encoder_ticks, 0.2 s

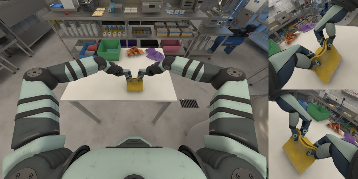R joints 99 31 74 91 39 0 -39, 563 -33 898, -19 36 -91, 94 33 -7, 1, tips 11 29 105, 14 44 106, 2 43 105, -11 38 102. L joints 99 31 74 91 40 0 -39, 560 29 898, -20 -36 -91, -94 34 7, 1, tips 14 -29 106, 21 -42 106, 4 -43 107, -11 -39 102. Torso joints 691. Base. Head 0 56. Camera 126 0 1412, 56 0 -83, 0 -100 0
3177,2404,2884,3079,2493,2048,1605,1,11,29,105,14,44,106,2,43,105,-11,38,102,3173,2402,2893,3081,2500,2048,1606,1,14,-29,106,21,-42,106,4,-43,107,-11,-39,102,691,0,0,2048,2048,2685

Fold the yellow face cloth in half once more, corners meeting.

3158,2332,2869,2916,2514,1920,1587,0,15,53,96,16,30,100,4,36,102,-10,38,103,3156,2327,2877,2917,2524,1922,1586,0,15,-55,95,16,-30,101,4,-33,102,-10,-39,102,691,0,0,2048,2048,2686
